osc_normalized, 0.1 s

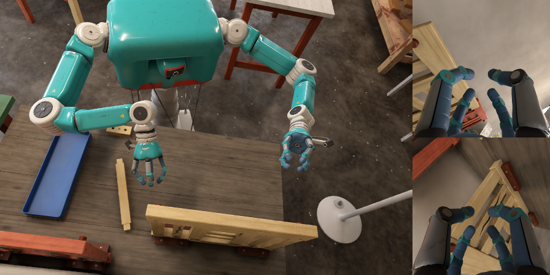R 581 -138 228, 78 -4 -63, 9 99 5, 32, tips 0 -23 123, 22 0 123, 0 22 123, -22 0 123. L 662 253 397, 78 -57 27, 7 51 86, 32, tips 0 23 123, 22 0 123, 0 -23 123, -23 0 123. Base. Camera 861 -140 1026, -44 23 -87, 23 96 14

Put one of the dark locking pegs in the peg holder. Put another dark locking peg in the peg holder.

[0.025, 0.003, 0.011, -0.100, -0.044, 0.014, 0.50, 0.000, 0.000, 0.000, 0.000, 0.000, 0.000, 0.000, 0.000, 0.000, 0.000, 0.000, 0.000, 0.079, 0.059, -0.076, -0.037, 0.078, 0.066, 0.49, 0.000, 0.000, 0.000, 0.000, 0.000, 0.000, 0.000, 0.000, 0.000, 0.000, 0.000, 0.000, 0.000, 0.000, 0.000]
